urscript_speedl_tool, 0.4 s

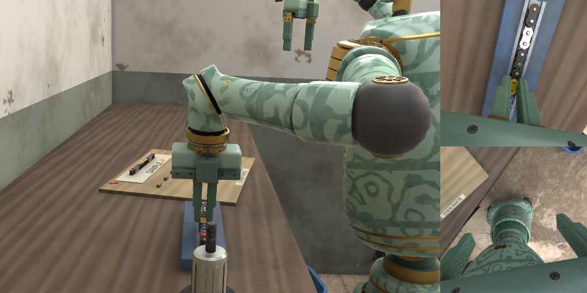R 212 33 1343, 0 100 0, 59 0 81, 110. L -14 306 781, -1 99 11, 100 0 8, 9. Camera 1205, 1 23 97, 100 -5 0

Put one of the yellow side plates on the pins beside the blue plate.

speedl(in_tool([0.000, 0.000, 0.000, 0.00, 0.00, 0.00]), a=5) # right
rq_move(0) # right
speedl(in_tool([0.001, 0.002, 0.005, 0.00, 0.00, 0.00]), a=5) # left
rq_move(239) # left
